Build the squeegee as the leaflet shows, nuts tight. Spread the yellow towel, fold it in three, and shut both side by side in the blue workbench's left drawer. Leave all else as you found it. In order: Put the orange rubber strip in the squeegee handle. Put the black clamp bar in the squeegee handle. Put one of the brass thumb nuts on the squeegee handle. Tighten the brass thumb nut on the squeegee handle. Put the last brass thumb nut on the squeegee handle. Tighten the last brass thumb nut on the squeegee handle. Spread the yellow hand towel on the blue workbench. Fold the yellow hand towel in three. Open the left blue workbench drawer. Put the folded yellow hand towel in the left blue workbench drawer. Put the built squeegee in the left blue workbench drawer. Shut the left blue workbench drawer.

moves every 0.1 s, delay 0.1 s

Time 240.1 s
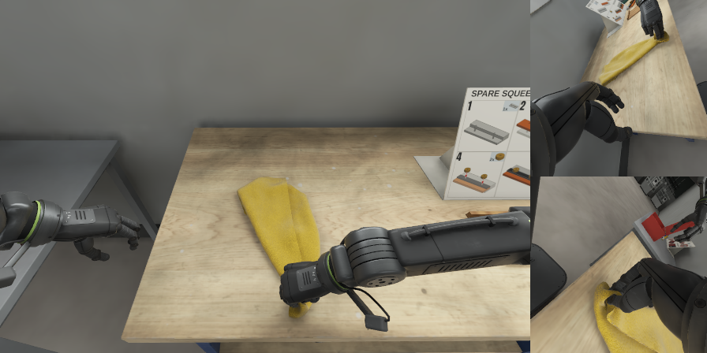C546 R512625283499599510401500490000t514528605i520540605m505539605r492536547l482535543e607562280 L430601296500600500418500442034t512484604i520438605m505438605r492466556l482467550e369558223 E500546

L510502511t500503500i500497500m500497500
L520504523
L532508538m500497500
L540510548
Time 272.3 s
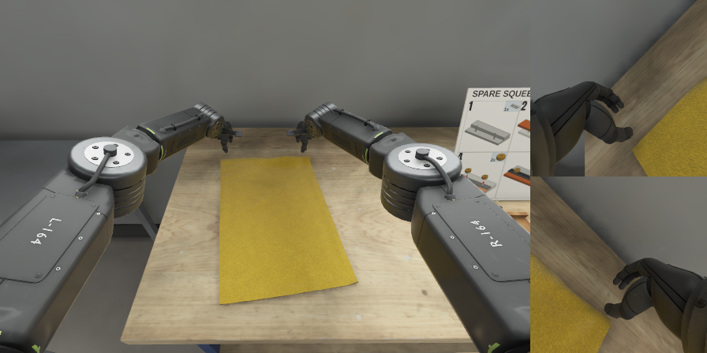C546 R527621402499600509490491599034t513516604i520563605m505563605r492534555l482533550e554564304 L465621401501600510492510401035t513485604i520437605m505437605r492466556l482467550e440562304 E500546

hold
L500493497
hold
hold
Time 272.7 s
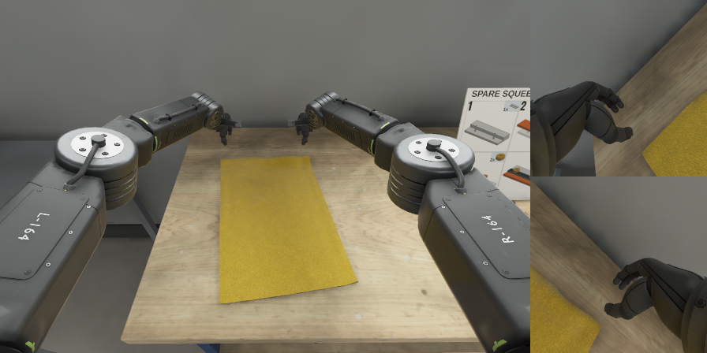C546 R527615402499600510490490599034t513516604i520563605m505563605r492534555l482533550e556560305 L465615402500599510493510401035t513485604i520437605m505437605r492466556l482467550e439558304 E500546

hold
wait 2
R500499496 L500498496
R500499496 L500498495
hold
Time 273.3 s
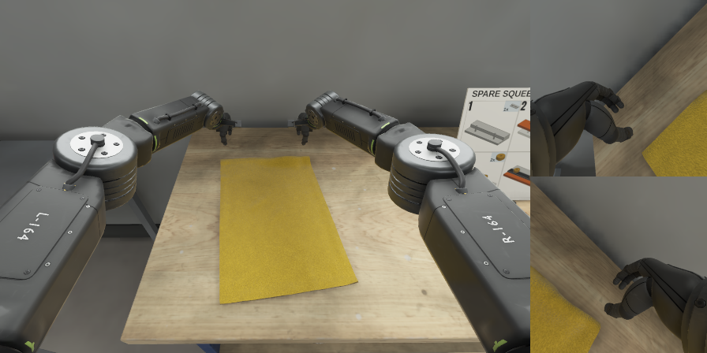C546 R527615402499600510490490599034t513516604i520563605m505563605r492534555l482533550e556560305 L465615402500599510493510401035t513485604i520437605m505437605r492466556l482467550e438558304 E500546

R500498496
hold
hold
hold
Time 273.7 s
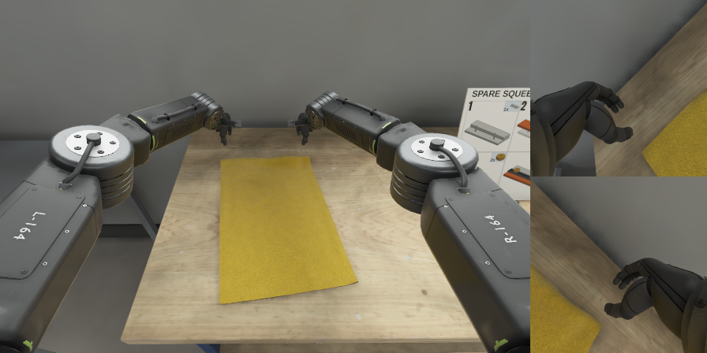C546 R527615402499600510490490599034t513516604i520563605m505563605r492534555l482533550e557560305 L465615401500599510493510401035t513485604i520437605m505437605r492466556l482467550e437557304 E500546

R502505489499500500500e508497500 L500505489498496500500e499495500
R505511481497499500500 L501511480497493500500e492491500
R508518471496498500500 L500518471496489500500e487488499
R510521467495498500500 L500521466495487500500e488488499
